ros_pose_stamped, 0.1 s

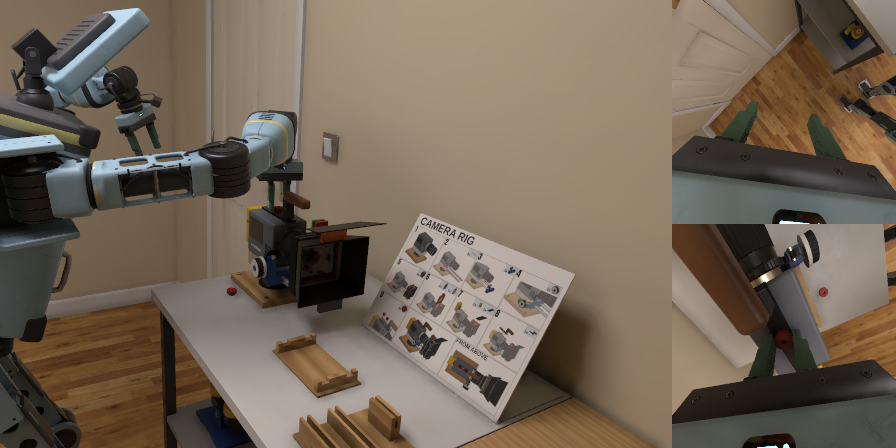R 591 -118 1092, 0 0 -100, -97 25 0, 25. L 387 332 1170, 33 -1 -94, -78 -57 -27, 70. Base. Camera -50 -1344 1474, 53 79 -29, 84 -54 6
right_pose: {position: {x: 0.5913, y: -0.1176, z: 1.0921}, orientation: {x: 0.612, y: -0.791, z: 0.001, w: 0.001}}
right_gripper: {position: 0.0247}
left_pose: {position: {x: 0.3870, y: 0.3320, z: 1.1701}, orientation: {x: -0.873, y: 0.459, z: -0.150, w: 0.074}}
left_gripper: {position: 0.0699}
base: {forward: 0.0000, left: 0.0000, turn_left: 0.000}

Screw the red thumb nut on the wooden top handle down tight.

right_pose: {position: {x: 0.5913, y: -0.1176, z: 1.0932}, orientation: {x: 0.497, y: -0.868, z: 0.001, w: 0.001}}
right_gripper: {position: 0.0000}
left_pose: {position: {x: 0.3869, y: 0.3320, z: 1.1701}, orientation: {x: -0.873, y: 0.459, z: -0.150, w: 0.074}}
base: {forward: 0.0001, left: -0.0001, turn_left: 0.000}
